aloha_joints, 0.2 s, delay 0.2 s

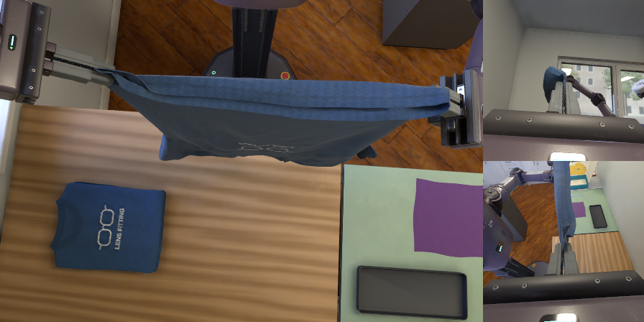R joints 165 44 -139 74 -49 92 -109, 469 -211 1609, 0 80 -60, 100 -1 0, 3. L joints 64 75 -60 100 53 52 -41, 471 240 1591, 0 -80 60, -100 0 0, 3. Torso joints 908. Base. Camera 644 -22 2074, -14 0 -99, -5 100 1
[1.119, 1.305, -1.046, 1.752, 0.921, 0.902, -0.708, 0.03, 2.872, 0.763, -2.423, 1.296, -0.854, 1.611, -1.899, 0.02, 0.908, 0.000, 0.000, 0.000]

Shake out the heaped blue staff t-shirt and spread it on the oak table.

[1.119, 1.306, -1.046, 1.752, 0.922, 0.902, -0.708, 0.04, 2.874, 0.760, -2.427, 1.294, -0.853, 1.615, -1.899, 0.00, 0.908, 0.000, 0.000, 0.000]
